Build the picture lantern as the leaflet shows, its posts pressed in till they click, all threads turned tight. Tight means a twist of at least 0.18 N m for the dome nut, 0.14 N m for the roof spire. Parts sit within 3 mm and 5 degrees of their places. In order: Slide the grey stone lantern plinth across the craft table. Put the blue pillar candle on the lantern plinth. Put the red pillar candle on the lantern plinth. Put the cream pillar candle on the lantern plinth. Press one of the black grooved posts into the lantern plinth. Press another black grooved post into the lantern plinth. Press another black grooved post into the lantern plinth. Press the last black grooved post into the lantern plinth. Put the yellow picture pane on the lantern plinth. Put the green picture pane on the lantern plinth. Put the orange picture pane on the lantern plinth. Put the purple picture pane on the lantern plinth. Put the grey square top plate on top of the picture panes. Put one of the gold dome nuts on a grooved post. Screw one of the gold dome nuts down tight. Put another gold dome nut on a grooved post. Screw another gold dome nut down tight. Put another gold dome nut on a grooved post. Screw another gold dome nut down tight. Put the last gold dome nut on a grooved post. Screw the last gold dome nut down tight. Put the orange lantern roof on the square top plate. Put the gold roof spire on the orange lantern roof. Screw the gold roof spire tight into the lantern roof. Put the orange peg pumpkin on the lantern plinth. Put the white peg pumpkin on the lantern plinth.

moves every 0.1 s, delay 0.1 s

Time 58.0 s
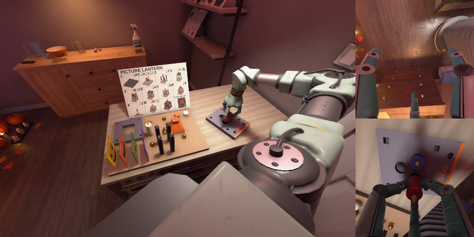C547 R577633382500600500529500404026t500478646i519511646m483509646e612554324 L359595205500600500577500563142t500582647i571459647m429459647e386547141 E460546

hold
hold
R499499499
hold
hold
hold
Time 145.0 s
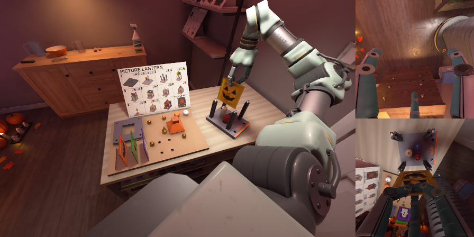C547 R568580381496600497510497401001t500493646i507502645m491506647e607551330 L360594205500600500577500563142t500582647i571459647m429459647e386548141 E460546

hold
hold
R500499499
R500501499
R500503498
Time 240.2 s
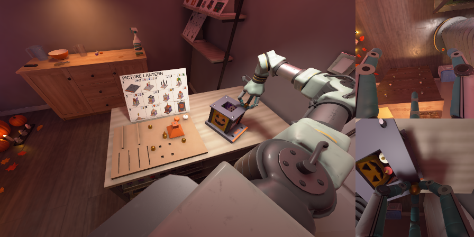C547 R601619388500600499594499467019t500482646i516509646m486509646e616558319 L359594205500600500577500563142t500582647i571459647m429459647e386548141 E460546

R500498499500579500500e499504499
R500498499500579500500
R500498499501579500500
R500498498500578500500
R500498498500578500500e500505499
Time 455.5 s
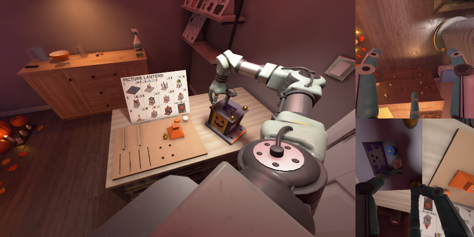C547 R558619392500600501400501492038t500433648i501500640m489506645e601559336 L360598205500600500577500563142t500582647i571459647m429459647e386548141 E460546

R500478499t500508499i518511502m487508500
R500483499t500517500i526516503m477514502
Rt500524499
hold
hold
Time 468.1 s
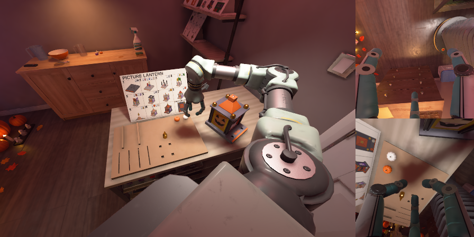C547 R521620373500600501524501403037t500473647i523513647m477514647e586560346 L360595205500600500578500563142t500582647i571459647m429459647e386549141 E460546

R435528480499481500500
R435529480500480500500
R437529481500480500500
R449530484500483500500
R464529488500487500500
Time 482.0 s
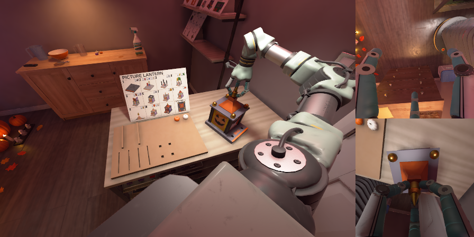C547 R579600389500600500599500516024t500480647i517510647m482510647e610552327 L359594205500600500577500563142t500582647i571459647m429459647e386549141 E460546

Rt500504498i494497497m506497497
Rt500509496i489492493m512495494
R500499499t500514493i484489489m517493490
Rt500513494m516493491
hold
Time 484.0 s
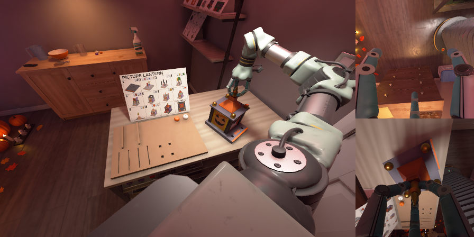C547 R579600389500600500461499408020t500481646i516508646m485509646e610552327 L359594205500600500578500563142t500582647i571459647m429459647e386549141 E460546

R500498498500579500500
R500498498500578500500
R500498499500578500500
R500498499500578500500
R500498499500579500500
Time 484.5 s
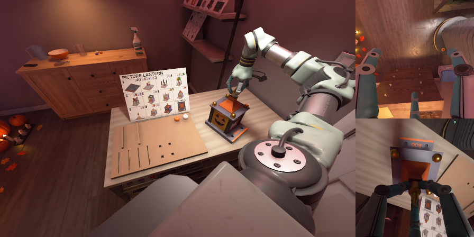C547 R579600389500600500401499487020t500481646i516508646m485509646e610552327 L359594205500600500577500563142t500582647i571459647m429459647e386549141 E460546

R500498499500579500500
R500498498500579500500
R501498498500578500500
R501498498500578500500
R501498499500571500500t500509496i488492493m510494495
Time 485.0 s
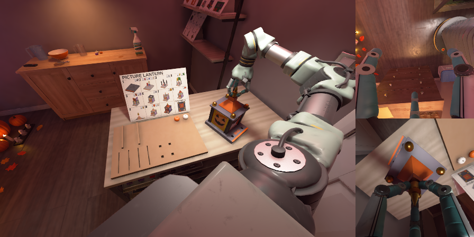C547 R579600389500600500439500580020t500481646i516508646m485509646e610552327 L359594205500600500577500563142t500582647i571459647m429459647e386549141 E460546

R500498499500532500500t500503499i496497498m504498499
R500498499500487500500t500499500i501500500m499500500
R500498499500449500500t500498500i501501500m498501500
R500498498500430500500t500497500i502501500m497502500e500503501
R500499498500424500500
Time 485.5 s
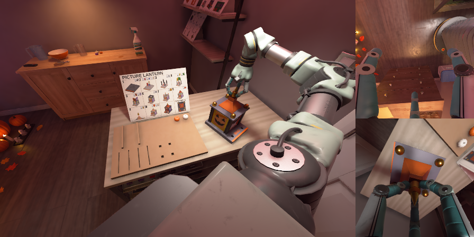C547 R579599389500600500451500587025t500479646i518510647m483510646e610552327 L359594205500600500577500563142t500582647i571459647m429459647e386549141 E460546

R500499498500422500500
R500499499500422500500i502501500m498501500
R501499499500421500500i502502500
R501499499500421500500t500499500
R501499499500421500500m499500500
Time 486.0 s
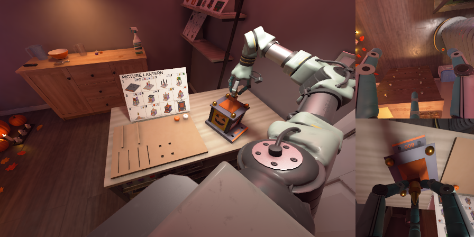C547 R579599389500600500400500502030t500477646i521511647m481512646e610552327 L359593205500600500578500563142t500582647i571459647m429459647e385549141 E460546

R500499499500422500500m499500500
R500499499500422500500
R500499499500422500500
R500498499500421500500
R501498499500421500500
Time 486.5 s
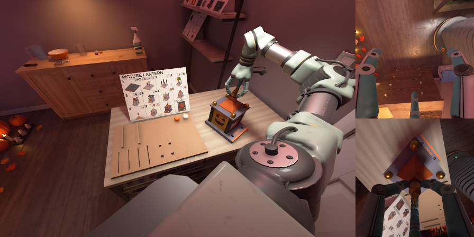C547 R579599389500600499448500414031t500476646i521512647m480512646e610551327 L359593205500600500577500563142t500582647i571459647m429459647e385549141 E460546

R501498499500421501500
R501499499500422501500
R501499499500422501500
R500499498501422500500
R500499498501422500500
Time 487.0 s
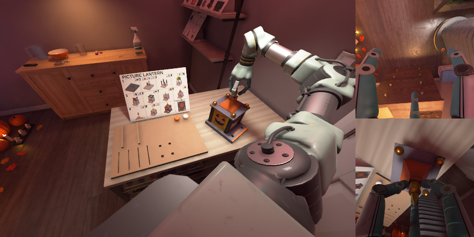C547 R579599390500600499548499412032t500476646i521512647m480512646e610551327 L359593205500600500578500563142t500582647i571459647m429459647e385549141 E460546

R500499498501421500500
R500498499500421500500t500504500i496498500m503498500e500502502
R500499499500421500500i495498500m504498500
R500499499500426500500t500504500i495498500
R501499499500445500500t500504500i495497500m504498500e500502502
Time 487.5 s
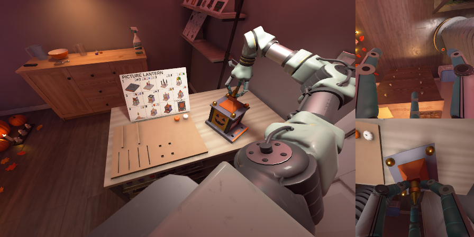C547 R579599389500600500600500498025t500480646i518510647m482510646e610550327 L359593205500600500577500563142t500582647i571459647m429459647e385549141 E460546

R501499499500468500500t500504500i498499500m500501500
Rt500502499i496497498m504498498
Rt500507496i490493494m510495495
R501499499500499500500t500512494i485490491m516491491
Rt500513494i485490491m516491491
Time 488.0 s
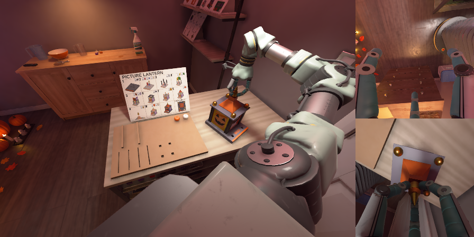C547 R579599389500600500594500535021t500481646i515510647m483509646e610551327 L360593205500600500578500563142t500582647i571459647m429459647e386549141 E460546

hold
R500498498500504500500m515492492
R500498498500523500500
R500498498500546500500
R500498499500564500500
R500498499500574500500
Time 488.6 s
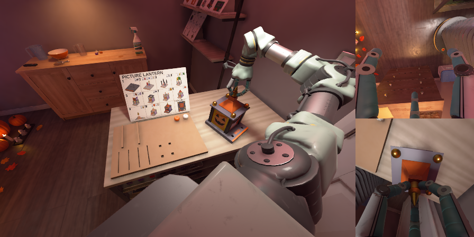C547 R579599389500600500598500518020t500481646i515509646m484509646e610551327 L359593205500600500578500563142t500582647i571459647m429459647e385549141 E460546

R500498498500577500500
R500498498500578500500
R500498498500578500500
R500498498500578500500
R500497498500579500500m514490492
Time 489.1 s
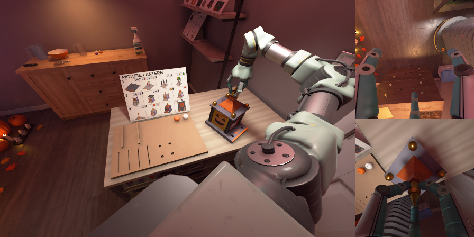C547 R579599389500600499568500427020t500482646i515509646m484510646e610551327 L359593205500600500577500563142t500582647i571459647m429459647e385549141 E460546

R500498498500579500500
R500498498500579500500
R500498499500578500500
R500498499500578500500
R501498499500578500500
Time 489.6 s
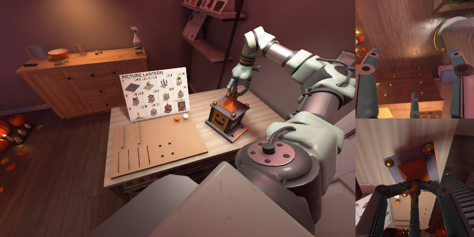C547 R579599389500600500471500404020t500481646i515509646m484509646e610551327 L359593205500600500578500563142t500582647i571459647m429459647e385549141 E460546

R501498498500579500500
R500498498500579500500
R500498498500579500500
R500498499500578500500
R500498499500578500500
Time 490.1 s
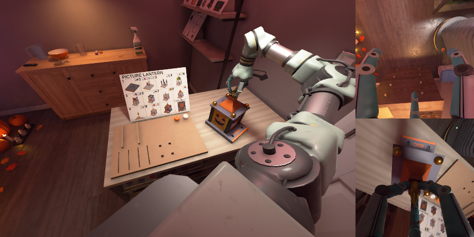C547 R579599389500600500403500477020t500481646i515509646m484509646e610551327 L359593205500600500578500563142t500582647i571459647m429459647e385549141 E460546

R500498499500578500500
R500498498500579500500
R500498498500579500500
R500498498500579500500
R501498499500571500500t500510496i489493494m510492495
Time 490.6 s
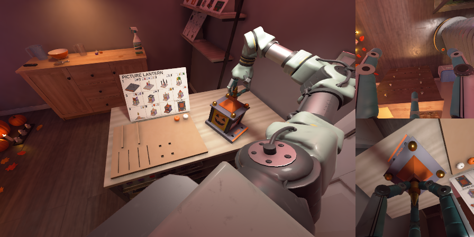C547 R579599389500600500431500572020t500481646i515509646m484509646e610551327 L359593205500600500577500563142t500582647i571459647m429459647e385549141 E460546

R501498499500532500500t500503498i496498498m504497498
R501498499500486500500t500499500i501500500m499500500
R500498498500448500500t500498500i502501500m498501500
R500498498500430500500t500497500i503501500m497502500e501502501
R500498498500424500500i502501500
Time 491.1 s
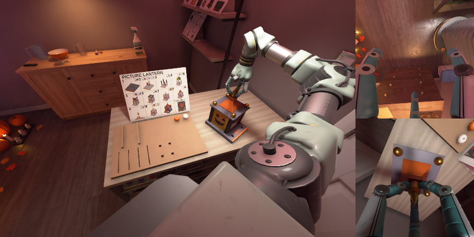C547 R579599389500600500458500591024t500479646i517510647m482509646e610551327 L359593205500600500577500563142t500582647i571459647m429459647e385549141 E460546

R501499499500422500500
R500499499500422500500i502501500
R501499499500422500500t500499500i502501500
R500499499500422500500m499501500
R501499499500421500500
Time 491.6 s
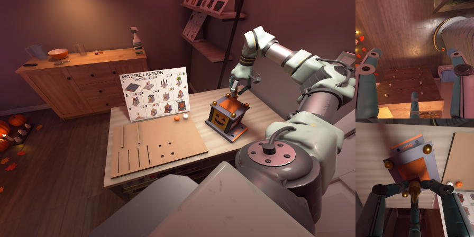C547 R579599389500600500401500512029t500477646i519511647m480511646e610551327 L359593205500600500578500563142t500582647i571459647m429459647e385549141 E460546

R500499499500421500500
R500499498500421500500
R500499498500422500500
R501499498500422500500e500502501
R501499499500422501500
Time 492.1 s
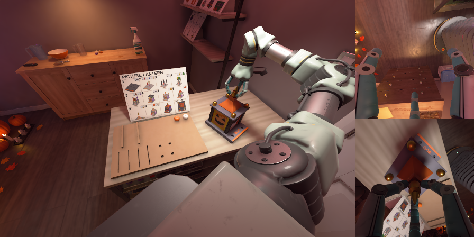C547 R579599389500600500440500420031t500476646i520512647m479512646e610550327 L359593205500600500578500563142t500582647i571459647m429459647e385549141 E460546

R501499499500422500500
R500498499500421500500
R500498499500421500500
R500499499500421500500
R500499499500422500500
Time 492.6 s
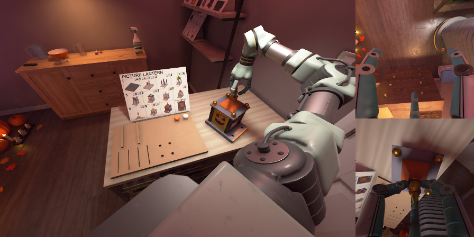C547 R579598389500600500539500408031t500476646i520512647m479512646e610550327 L359592205500600500577500563142t500582647i571459647m429459647e385549142 E460546

R500499499500422500500
R501499499500422500500t500504500i496498500m503498500e500502501
R501498499500421500500i496497500
R501499498500425500500t500504500i496497500m504498500
R500499498500445500500t500504500i495497500m504498500
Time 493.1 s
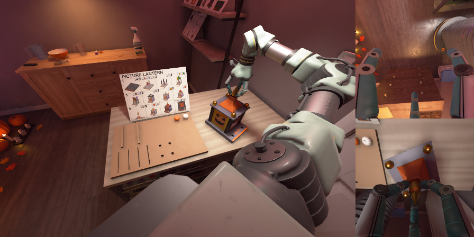C547 R579598389501600500599499488027t500479646i518511647m481511646e610550327 L360592205500600500577500563142t500582647i571459647m429459647e385549142 E460546

R500499498500468501500t500504500i499500499
Rt500502499i496497498m503499499
R501499499t500506497i490493494m509495495
R501499499500499500500t500510495i485489492m514493492
Rt500508496i488491493m511495494
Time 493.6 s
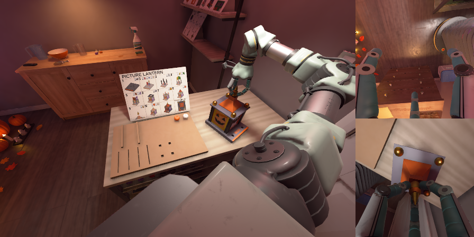C547 R579598389500600500593500536022t500481646i516510647m483509646e610549327 L359592205500600500577500563142t500582647i571459647m429459647e385549142 E460546

Ri489492494m511496495
R500498498500504500500
R500498498500523500500
R500498498500546500500
R501498499500564500500
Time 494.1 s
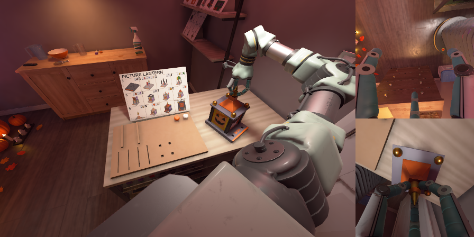C547 R579598389500600500597500526021t500482646i516509646m484509646e610549327 L359592205500600500578500563142t500582647i571459647m429459647e385549142 E460546

R501498499500574500500
R501498499500577500500t500509496i487493493m511494494
R500499498500578500500t500510495i485492492m512493493
R500499498500578500500t500512494i484491491m514492492
R500499498500578500500i483491491
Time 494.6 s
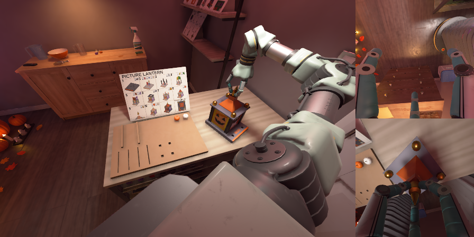C547 R579598389500600499576500435021t500482646i516509646m484510645e610550327 L359592205500600500578500563142t500582647i571459647m429459647e385549142 E460546

R500498499500579500500t500511495
R500498499500579500500
R500498498500579500500
R500498498500578500500
R500498498500578500500
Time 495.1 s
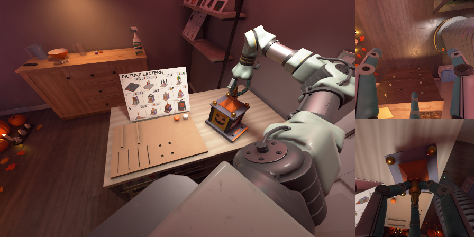C547 R579598389500600500482500402020t500482646i516509646m484510645e610550327 L359592205500600500577500563142t500582647i571459647m429459647e385549142 E460546

R500498499500578500500
R501498499500579500500
R501499498500579500500
R501499498500579500500
R500498498500578500500
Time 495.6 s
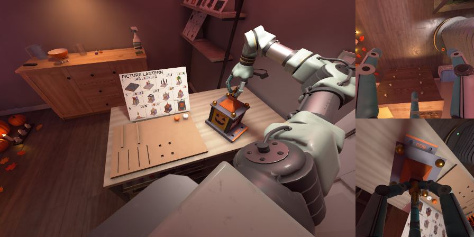C547 R579598389500600500406500466020t500482646i516509646m484510645e610550327 L359592205500600500577500563142t500582647i571459647m429459647e385549142 E460546

R500498499500578500500
R500498499500578500500m513491493
R500498499500578500500
R500499498500579500500
R500499498500579500500
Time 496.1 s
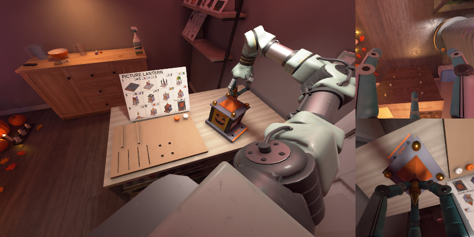C547 R579598389500600500423500564020t500482646i516509646m484509645e610550327 L359592205500600500578500563142t500582647i571459647m429459647e385549142 E460546

R500499498500571500500t500509496i487494494m510494495
R500498499500532500500t500503499i496498499m504498499
R500498499500486500500t500499500i501500500m500501500
R500498499500449500500t500498500i502501500m498501500
R500499499500430500500t500497499i503501499m498502499e500502502
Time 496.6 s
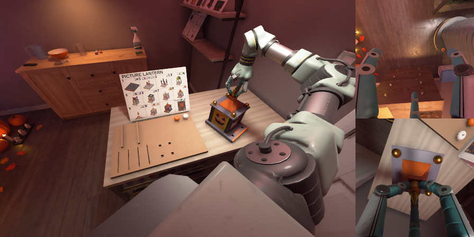C547 R579598389500600500465500594023t500480646i517510647m483509646e610550327 L359592205500600500577500563142t500582647i571459647m429459647e385549142 E460546

R501499498500424500500
R501499498500422500500t500499500i502501500m499501500
R501499498500422500500t500499501i502501501
R501499499500422500500t500499501i502501501m499501501
R500499499500422501500t500499501m499501501
